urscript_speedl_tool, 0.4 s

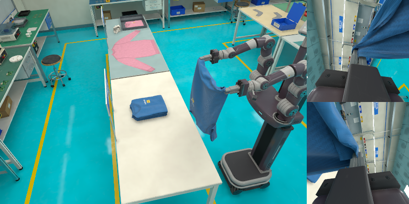R 315 820 1393, -98 8 -19, -8 -100 -1, 4. L 397 810 1001, -98 6 -19, 5 100 1, 7. Base. Camera 1536, -3 66 75, 100 4 0

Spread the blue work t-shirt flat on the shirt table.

speedl(in_tool([0.001, 0.001, -0.002, 0.00, 0.00, 0.00]), a=5) # right
rq_move(255) # right
speedl(in_tool([-0.001, -0.001, -0.002, 0.00, 0.00, 0.00]), a=5) # left
rq_move(239) # left
set_base([-0.130, 0.002, -0.004])
